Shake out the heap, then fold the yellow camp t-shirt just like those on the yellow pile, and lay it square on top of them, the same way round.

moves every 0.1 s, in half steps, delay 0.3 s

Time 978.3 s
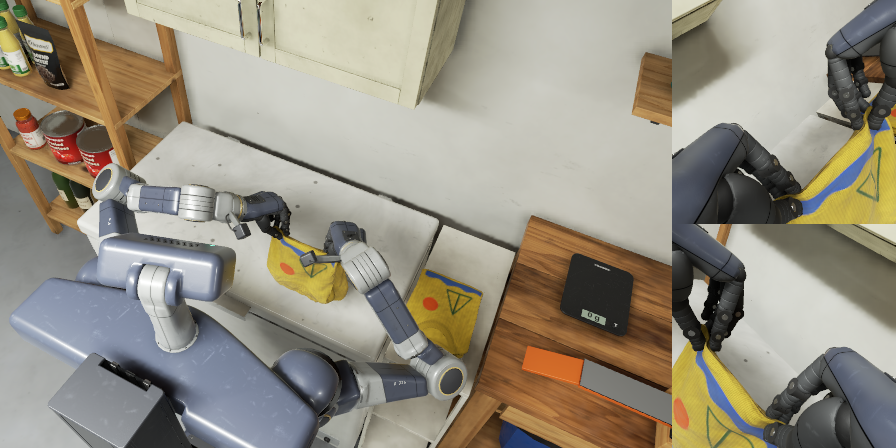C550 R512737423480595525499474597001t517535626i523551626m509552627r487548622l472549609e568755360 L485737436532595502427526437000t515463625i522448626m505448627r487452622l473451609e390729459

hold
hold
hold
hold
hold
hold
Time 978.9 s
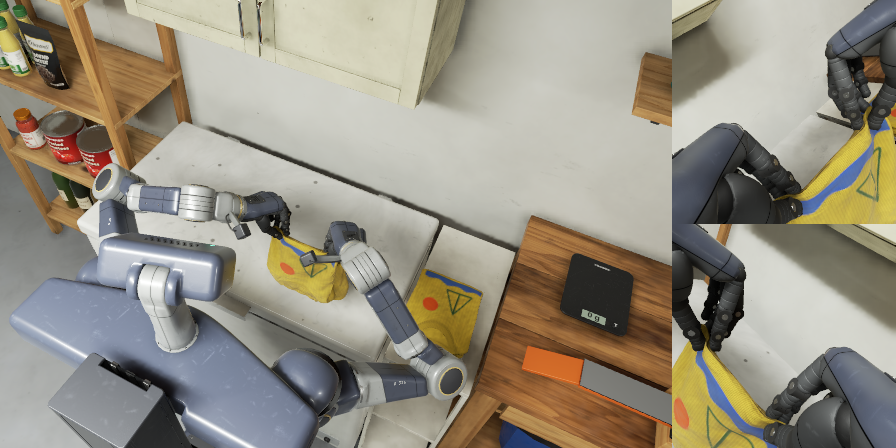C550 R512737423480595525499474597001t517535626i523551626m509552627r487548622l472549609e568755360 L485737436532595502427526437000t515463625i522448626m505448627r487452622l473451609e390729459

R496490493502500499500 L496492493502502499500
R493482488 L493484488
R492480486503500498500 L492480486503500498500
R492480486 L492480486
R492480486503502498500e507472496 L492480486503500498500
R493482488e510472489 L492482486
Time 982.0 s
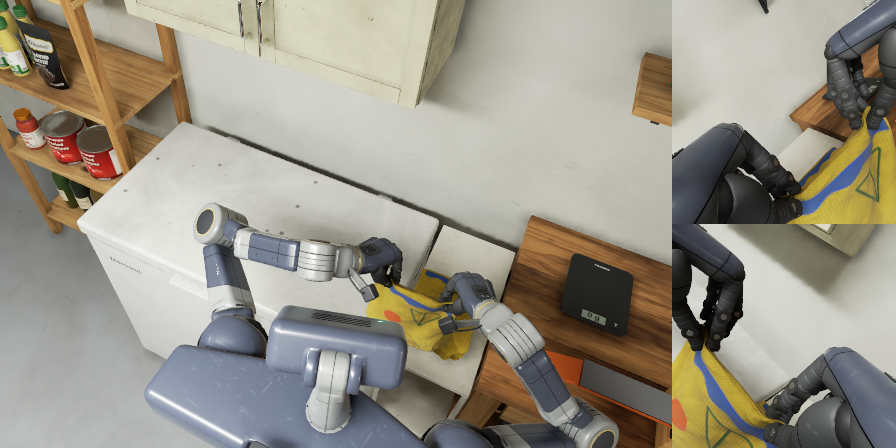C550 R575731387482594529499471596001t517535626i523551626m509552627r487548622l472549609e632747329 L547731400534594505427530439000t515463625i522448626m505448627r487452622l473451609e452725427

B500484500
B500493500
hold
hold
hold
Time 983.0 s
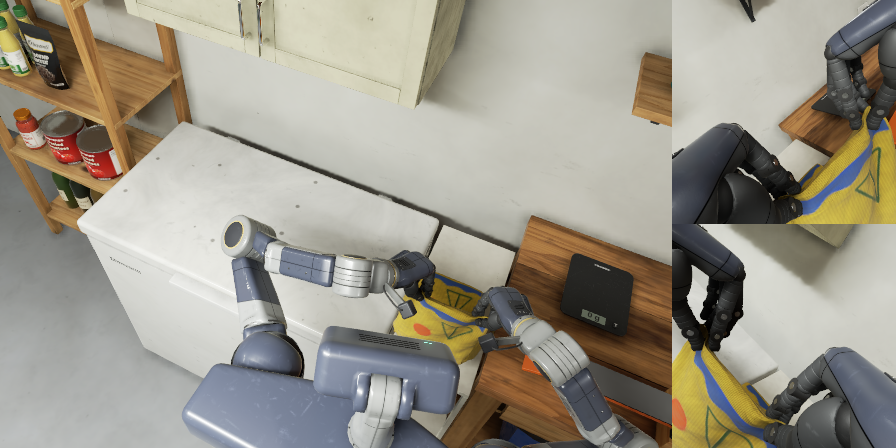C550 R588731380482594529499471596001t517535626i523551626m509552627r487548622l472549609e648747321 L560731393534594505427530439000t515463625i522448626m505448627r487452622l473451609e468725419

hold
hold
R499504494 L499504494
R496510490 L496510490
R495518489 L495518489
R496522486498500501500 L495522489
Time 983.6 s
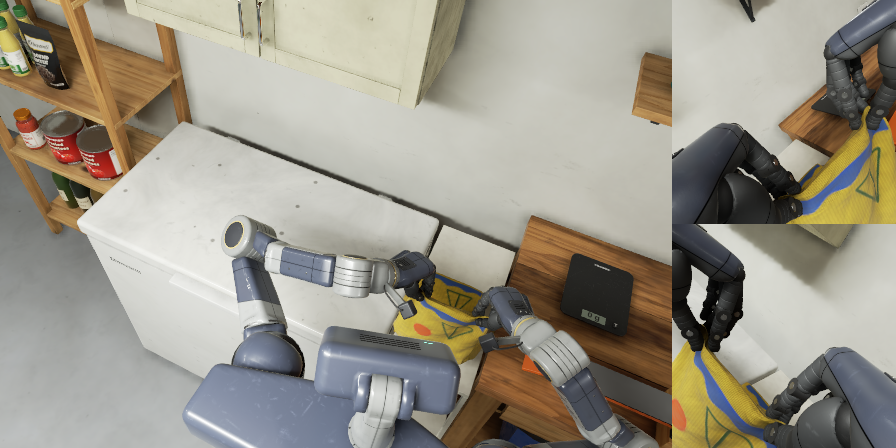C550 R588731380482594529499471596001t517535626i523551626m509552627r487548622l472549609e648747321 L561731393534594505427530439000t515463625i522448626m505448627r487452622l473451609e468725419

R497524488 L496524490498500501500
R496524490 L497524492
R497524495 L499524494
R499524498498498501500 L499524498498500501500
R501524502 L499526503
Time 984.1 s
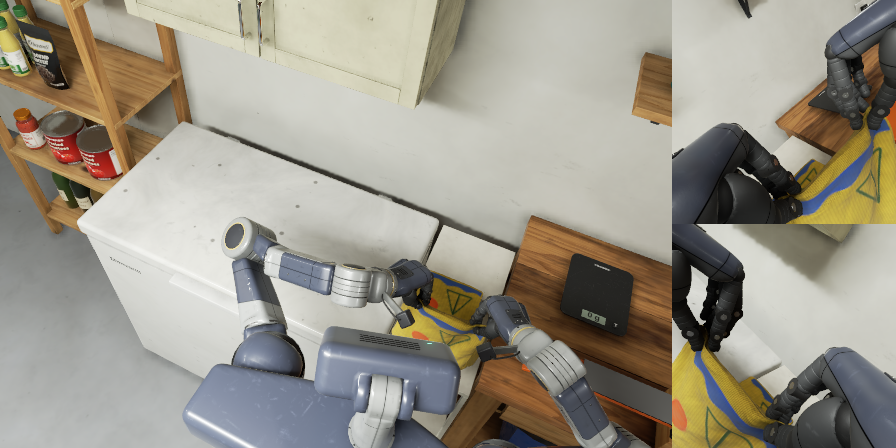C550 R587736378482594528499471596001t517535626i523551626m509552627r487548622l472549609e647752318 L560736391534594504427529438000t515463625i522448626m505448627r487452622l473451609e468727419

R501524506497500502500 L501524506498500501500
R504518510496500500500 L505516511497500502500
R507510515496500500500 L506508517495500503500e492508498
R510506520497500502500 L509506522495500503500
R510504524495500503500 L510504524497498502500
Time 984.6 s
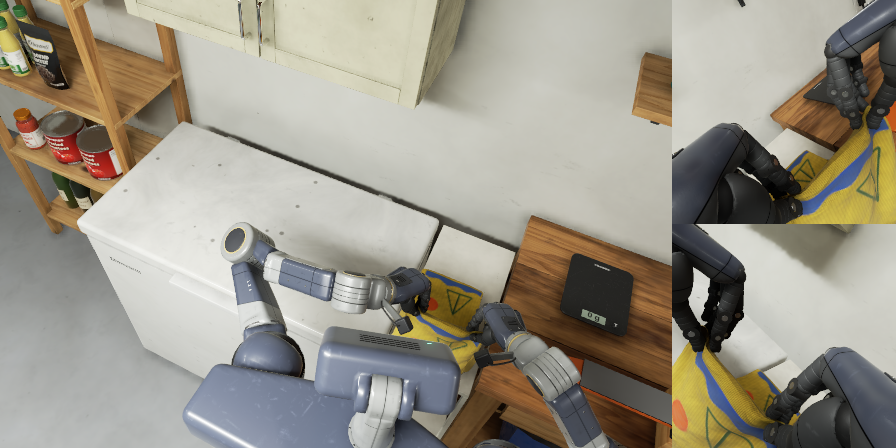C550 R588743378480594526499473596001t517535626i523551626m509552627r487548622l472549609e646759316 L560743391533594502426527438000t515463625i522448626m505448627r487452622l473451609e467732420

R511504526 L510504524496500500500
R510504524496500500500 L510506524496500500500
R509506522494500501500 L509508522495500503500
R509508522495502503500 L508508521495500503500
R511510521495502503500 L508510521496500500500
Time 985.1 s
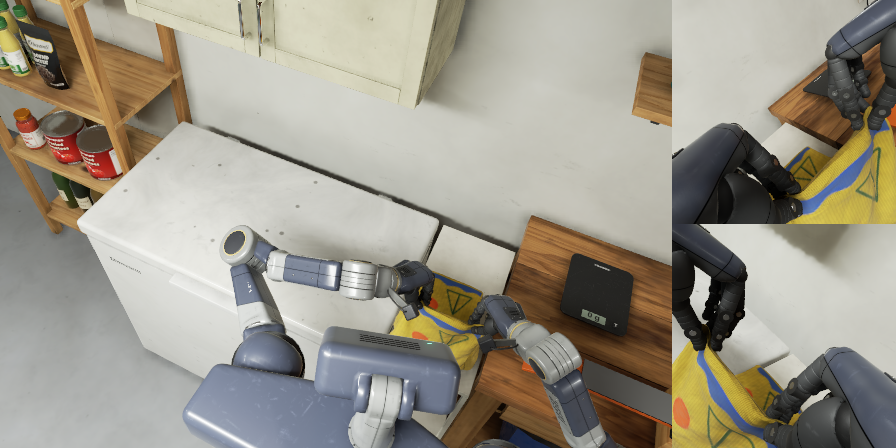C550 R591746384479595522499477597001t517535626i523551626m509552627r487548622l472549609e645761317 L563745397531595498426523437000t515463625i522448626m505448627r487452622l473451609e466735419

R510510520496500500500e499500503 L509510522496500500500
R508510521496500500500e501500502 L508510521495500503500
R508512521495500503500 L508510521495500503500
R510512520495500503500 L508512521495500503500
R509512518495500503500 L509514518495500503500
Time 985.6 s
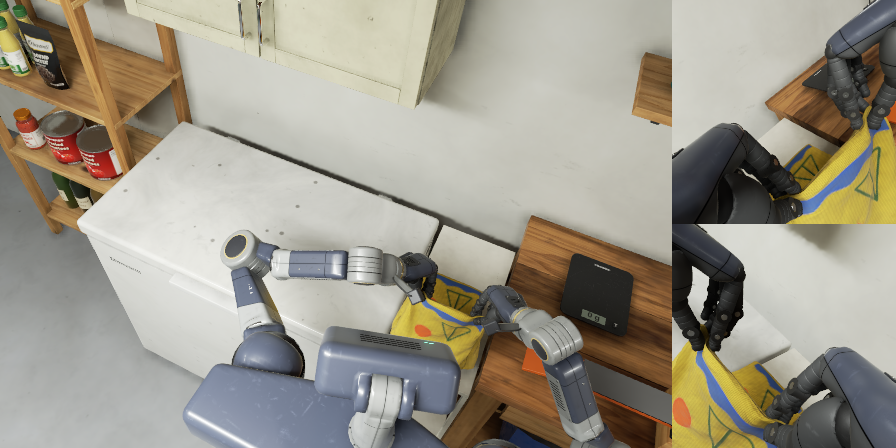C550 R593748391477596517500483598001t517535626i523551626m509552627r487548622l472549609e644761319 L566748404529595493425518436000t515463625i522448626m505448627r487452622l473451609e466739419

R507514519495500503500 L509514518494500501500e500508500
R507514519494500501500 L507514519494500501500
R509514518494500501500 L507512519495498503500
R509514518495500503500 L507514519495498503500
R509514518495500503500 L507514519495500503500
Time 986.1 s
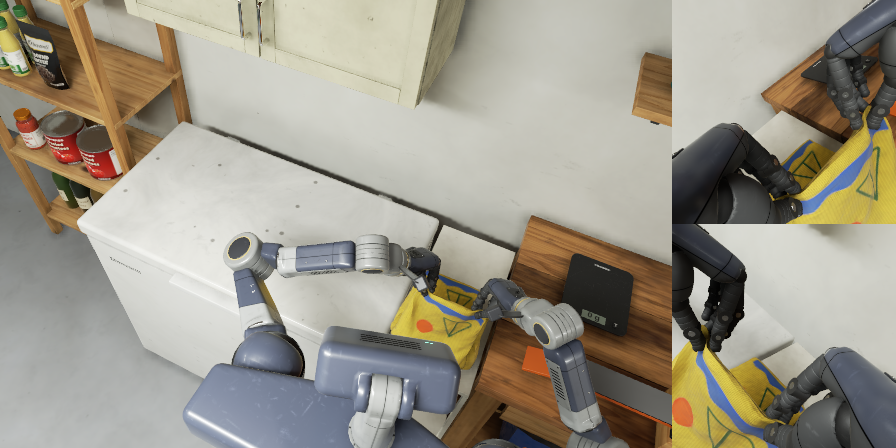C550 R596752397474596512500488599001t517535626i523550626m509552627r487548622l472549609e643762321 L569752409526596488425512435000t515463625i522448626m505448627r487452622l473451609e467741419

R509514518494500501500 L509514518494500501500
R507514519494500501500 L509514518494500501500
R507514519495500503500 L507514519495500503500
R509514518495500503500 L507514519495500503500
R509514518494500501500 L507514519494500501500
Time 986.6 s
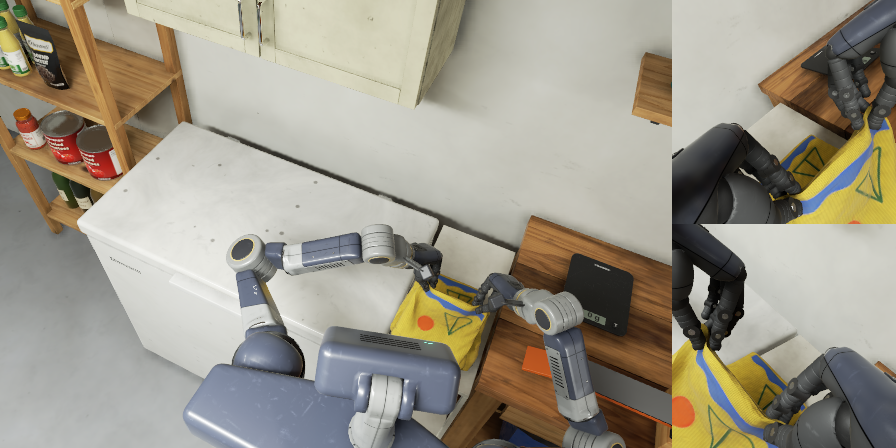C550 R599756402472596506500494600001t517535626i523550626m509552627r487548622l472549609e642763323 L571756415524596482425506434000t515463625i522448626m505448627r487452622l473451609e469743419

R509514518494500501500 L507516519492500503500
R507514519493502504500 L507516519493500504500e506500501
R507514519493502504500 L509514518495500503500
R509516518494500501500 L508514516495500503500
R509516518494500501500 L508516516494500501500
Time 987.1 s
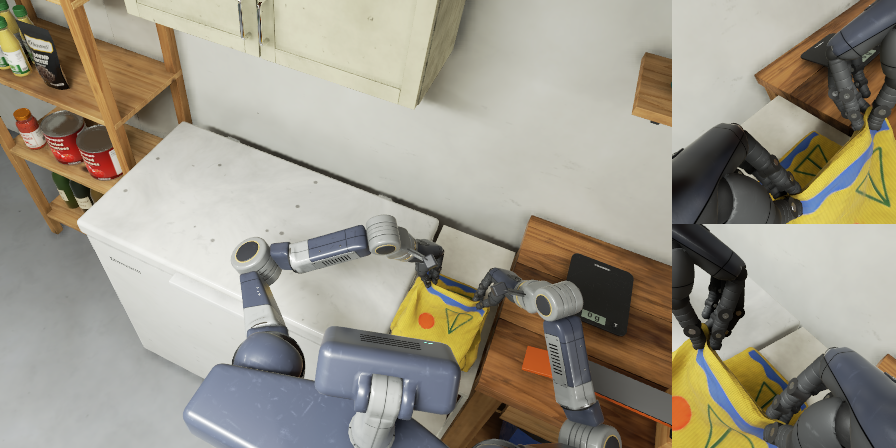C550 R601761408469595500500500600001t517535626i523550626m509552627r487548622l472549609e641763326 L574761421521595476425500434000t515463625i522448626m505448627r487452621l473451609e471746419

R508514516495500503500e499492510 L507516519494500501500
R508516516495500503500 L507516519495500503500
R508516516494500501500 L508516516493500504500
R506516517494500501500 L507516515492498503500
R508516516495500503500 L506518517494500501500
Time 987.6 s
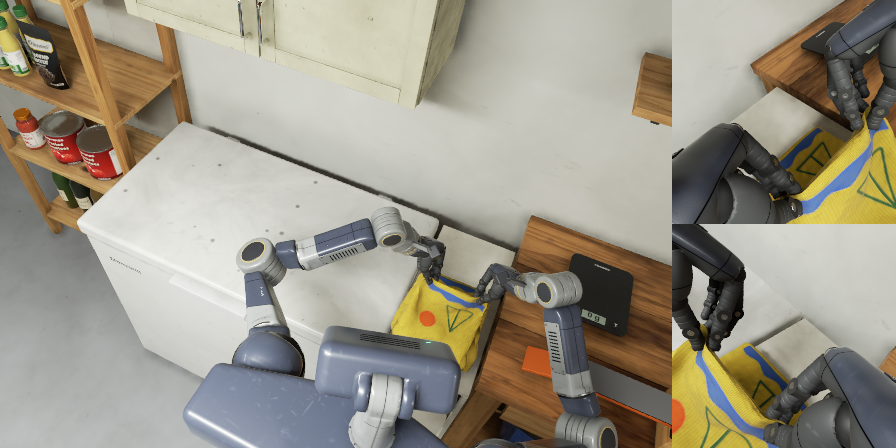C550 R604765413466594494500506600001t517535626i523550626m509552627r487548622l472549609e640762329 L576765426518594471425494434000t515463625i522448626m505448627r487452621l473451609e474747419

R508518516493500504500 L506518517495500503500
R508518516492500503500 L508518516495500503500
R508518516494500501500 L507518515495500503500
R508518516495500503500 L505518516493500504500
R507518515495500503500 L505518516492500503500
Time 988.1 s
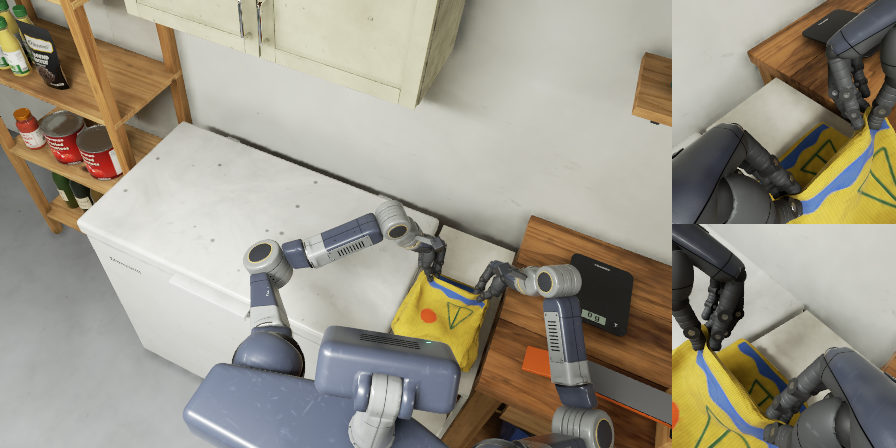C550 R606770418463592488500513599001t517535626i523550626m509552627r487548622l472549609e638761333 L578770431516592465425488435000t515463625i522448626m505448627r487452621l473451609e478748420

R505516516494500501500 L507518515494500501500
R506516513494500501500 L507516515495500503500
R505514511495500503500 L506512513495500503500
R503510508497500502500 L503508508
R503506505 L500506504498498501500
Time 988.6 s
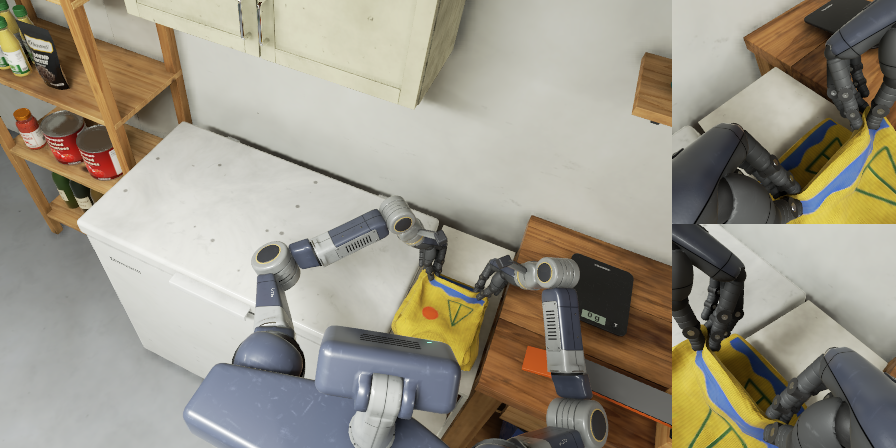C550 R608776423461590482499519598001t517535626i523550626m509552627r487548621l472549609e636760337 L581776435513590459425481436000t515463625i522448626m505448627r487452621l473451609e482750419

L499504503
L500500500500500500500
L499498498
hold
hold
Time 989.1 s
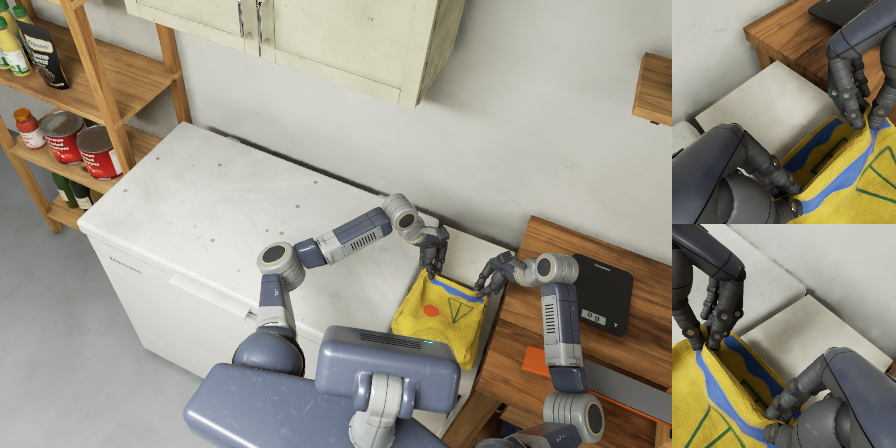C550 R609779425460589480499522598001t517535626i523550626m509552627r487548621l472549609e635760339 L582778438511589456426478436000t515463625i522448626m505448627r487452621l473451609e484750419

hold
R500500500498500501500 L500500500e503496501
R502502503497500502500 L502504503498500501500e506492501
R503506508496500500500 L503506508496500500500
R504508510496500500500 L504508510494500501500
R505508508495500503500 L504510510495500503500
R505508508495500503500 L504510510497500502500
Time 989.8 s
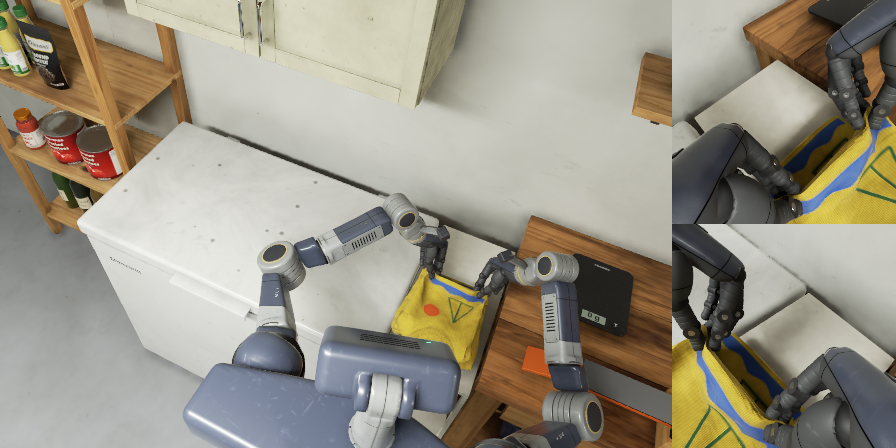C550 R609779426459588478499523597001t517535626i523550626m509552627r487548621l472549609e635759339 L582779439511589455426477437000t515463625i522448626m505448627r487452621l473451609e485749420

R504508510496502500500 L505508508496500500500
R504508510496502500500 L504508510494500501500
R503510508495500503500 L504510510495500503500
R503510508495500503500 L503510508497500502500
R505510508496500500500 L503510508497500502500
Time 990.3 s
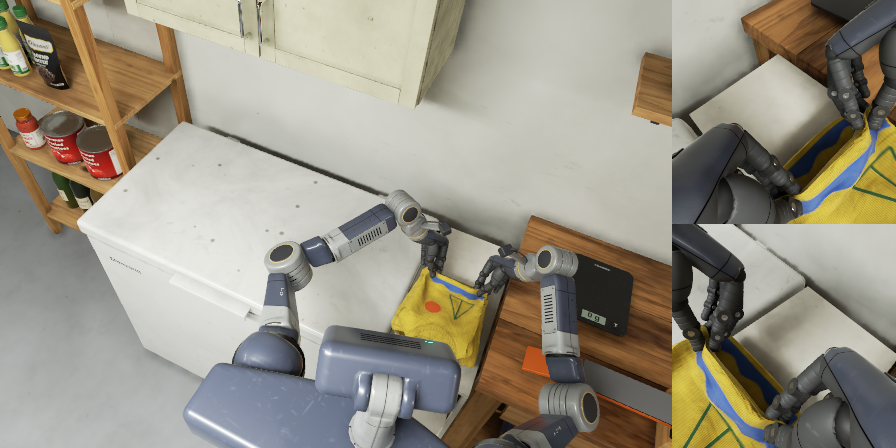C550 R611782429457587475499528596001t517535626i523550626m509552627r487548621l472549609e633757343 L584782442510586451427473438000t515463625i522448626m505448627r487452621l473451609e489749419

R504510510496500500500 L503510508495500503500
R503510508497500502500 L503508508494500501500
R501508506497500502500 L503508508
R502506503497500502500 L502506503498500501500
R501504502 L501502502
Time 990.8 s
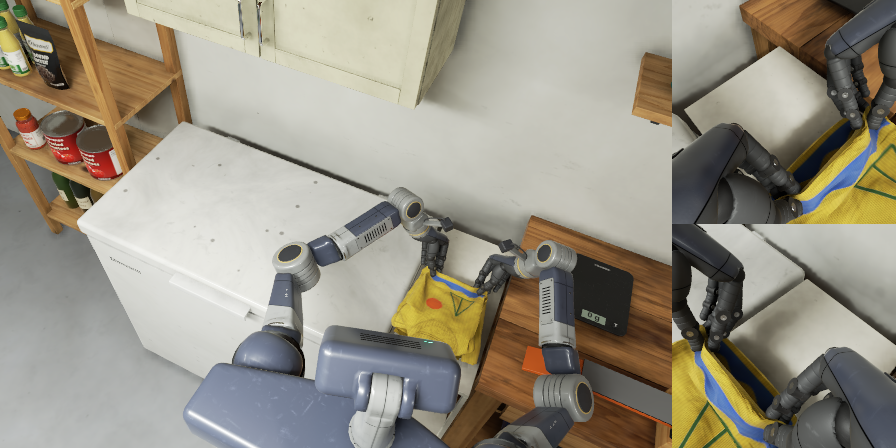C550 R612785432455584470499533595001t517535626i523550626m509552627r487547621l472549609e631755347 L585785444507584446427468439000t515463625i522448626m505448627r487452621l473451609e493749419

hold
R500500500
hold
hold
L499500498
L499500498498500501500
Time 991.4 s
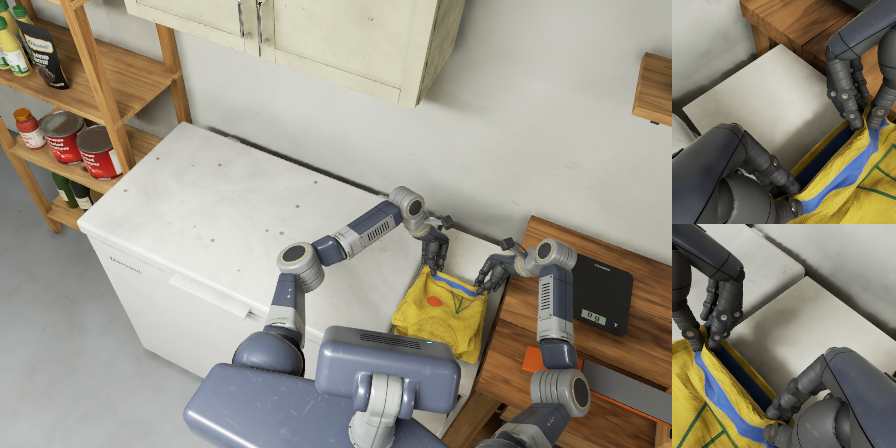C550 R613786433454583469498534594001t517535626i523550626m509552627r487547621l472549609e629754349 L585786446507583445427467440000t515463625i522448626m505448627r487452621l473451609e496749419

R500500500497500499500 L499502503497500502500
R502502503494500501500 L500502504497500502500
R503502505 L500502504494500501500
R503502505497500502500 L501502506494500501500
R503502505494500501500 L501502506495502503500
R502502503494498501500 L501502506495500503500
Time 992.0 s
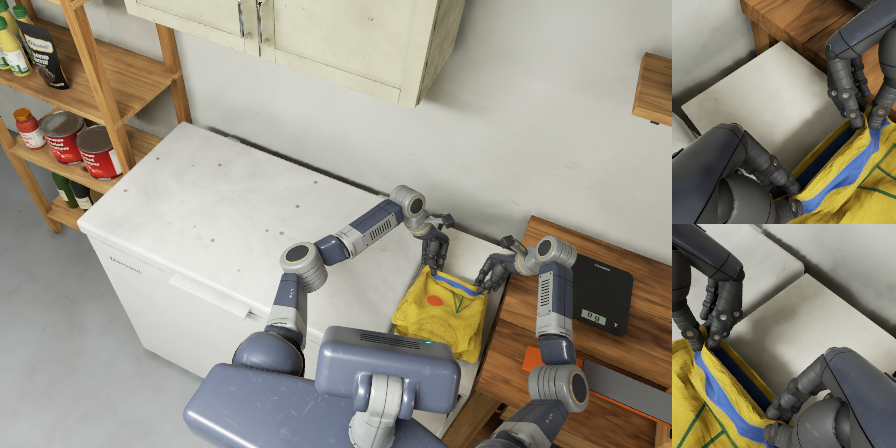C550 R613787433453582466498537593001t517535626i523550626m509552627r487547621l472549609e628753351 L586787446506582443428464441000t516463625i522448626m505448627r487452621l473451609e497748419

L499502503497500502500t502473488i498518492m500509495
R499500498500500500500 Lt502477491i498515494m500508496
Lt502474490i498517493m500509496
R501500497 Lt503471488i499519492m500510495
Lt503468485i497519491
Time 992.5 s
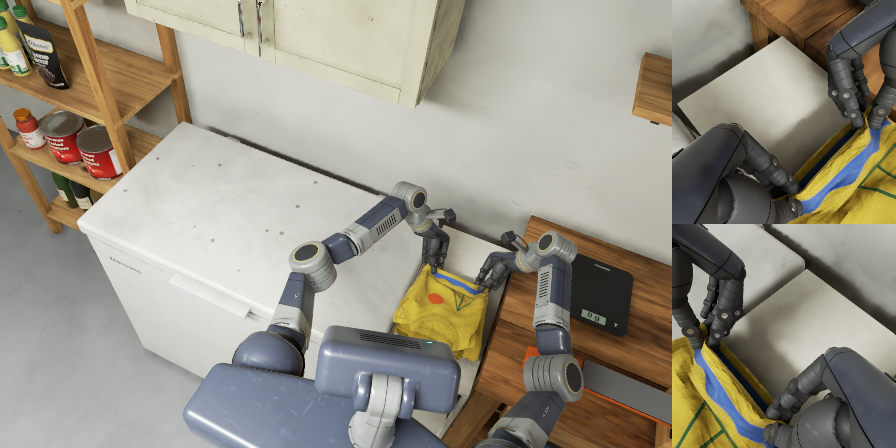C550 R614787435453580463497540591001t517535626i523550626m509552627r487547621l472549609e625749355 L586787448504579439428460443000t515464625i520448626m505448627r487453621l473451609e502746418

Lt502474490i496513494m501508495
Lt503473489i497515493m501509495
Lt503471487i497517492m501510495
Lt503468485i494517492
Lt504465484i495519491m502511494
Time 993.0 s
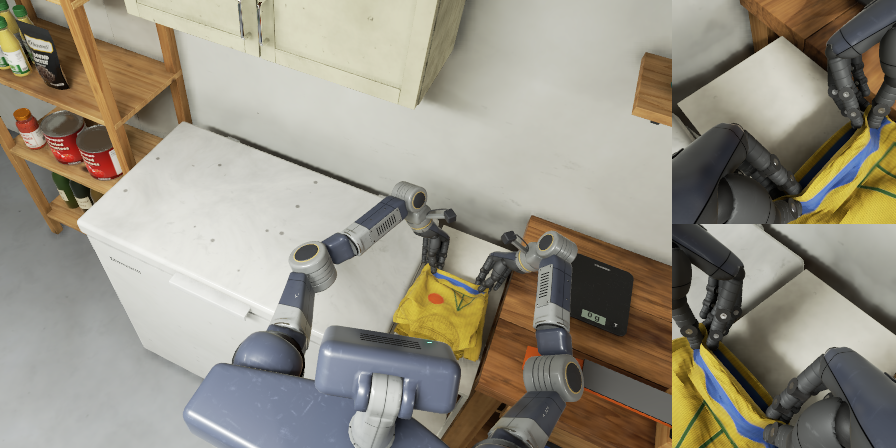C550 R614787435452580463497540591001t517535626i523550626m509552627r487547621l472549609e625749355 L586787448504579439428460443000t515464625i524450626m504448626r487453621l473451609e503746418

hold
Lr500500501
R499498498t501529487i497487494m496491494r500503501l499503500 L498498501t503473488i498514493m500507495r500496501l499497500
R500496500t500511495i499502499m496502497r500507500l498513501 L500496500502500499500t501492496i499497500m499495499r499488502l499493501
R498496501503500501500t499494499i499513501m497512499r499518501l499519501 L500496500503500498500t500508499i498486500m499492498r499482501l499480501
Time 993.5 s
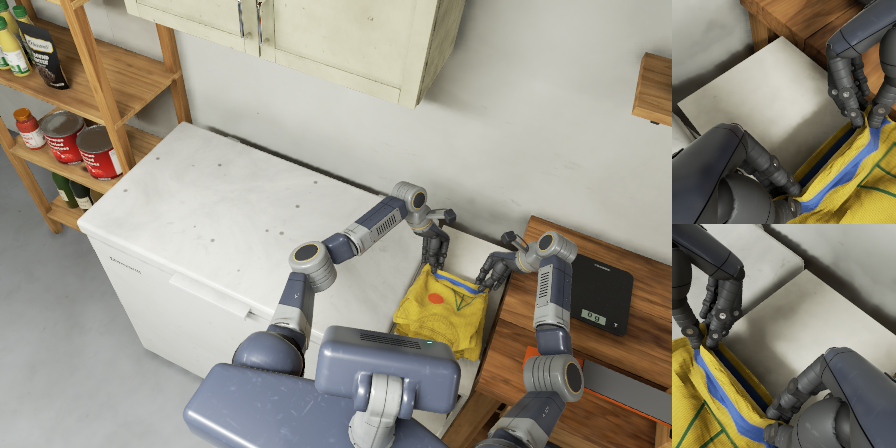C550 R614787435453580463497540591001t517535626i523550626m509552627r487547621l472549609e625749355 L586787448504579439428460443000t515463625i522449626m505448627r487453621l473451609e503746418

R498496501504500500500t499490499i499515500m498512499r500514500l500515500 L501496502t499512500i496486500m500487499r500481501l500485500
R498494501t499487500i499516499m498514499r501509499 L501494502502500499500t499515500i498486498m500487499r501489499l501491499
R498494501502500499500t499492500i499508499m499507499r501506499l502504499 L502494499503500498500t499508500i498491499m500492500l501495499
R498494501503500498500t500498500i500502499m500503500 L502494499t500502500i499496500
R498494501i500498500 L500494500502500499500
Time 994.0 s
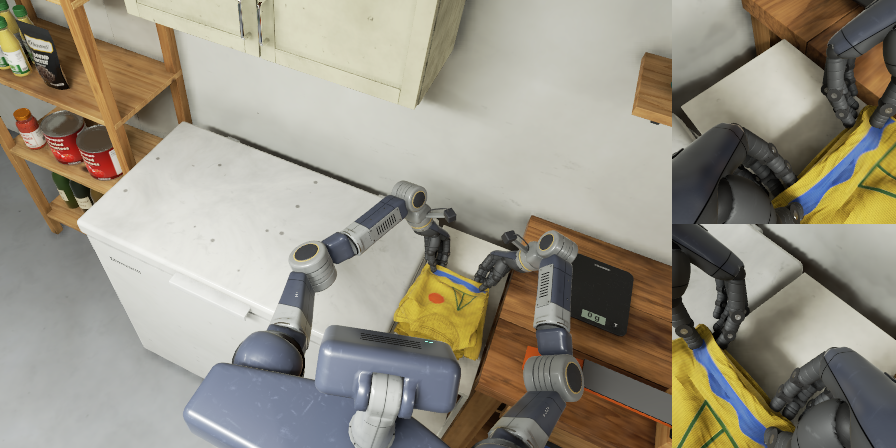C550 R614787436453581464497539592018t515530624i521563626m505563626r487563622l471566610e625749354 L586787449505580441428461442017t515470624i522438626m504437625r487434623l472434610e502746418

R501494502504500500500l500501500 L500492500504500500500m500501500
R501490502506500499500 L501490502506500499500i500501500
R501486502508500497500 L500486504508500495500
R502480503511500495500 L500480504510500494500
R501476502512500493500 L498478501511500495500
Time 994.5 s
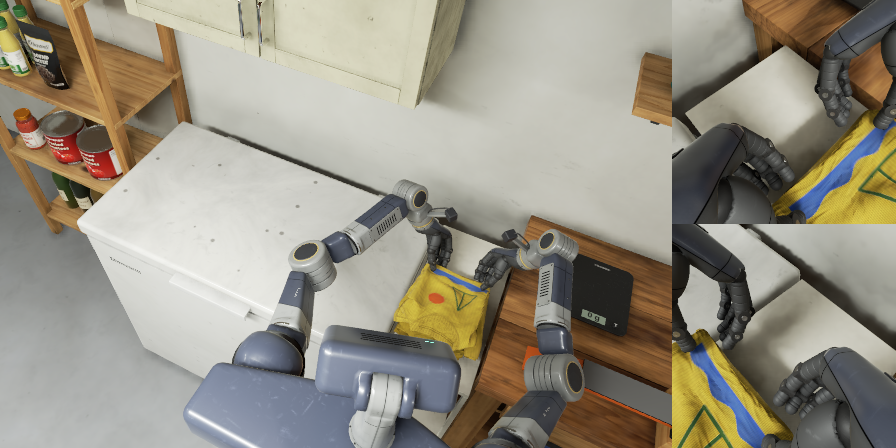C550 R615785437454582467497536593027t515526624i521567625m504568625r488568621l473569609e625749355 L587785450505582443428464441027t515474624i521432625m504432625r487432622l473430609e502746418

R501476497512500493500e515498486 L497474499513500494500
R500474493511500495500 L493472497513498494500
R501470490511500495500 L491472494511500495500
R500468488513500494500 L491470494511500495500e474490504
R500468488513500494500 L490468495513500494500
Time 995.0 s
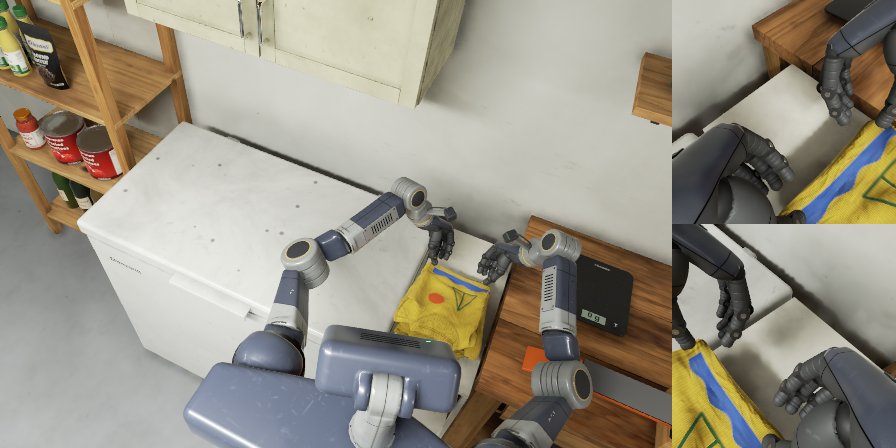C550 R616780438458587475499527596026t515526624i521567625m504568625r488568621l472570609e629749351 L587780451510587452426474438026t515474624i521432625m504433625r487432622l473430609e498745419

R500468486511500495500 L488468491513500494500
R500468486511500495500 L489466490512500493500
R501470483511500495500 L486468490510500494500
R500470481511500495500 L484470486511500495500
R498468478513500494500 L485470483511500495500
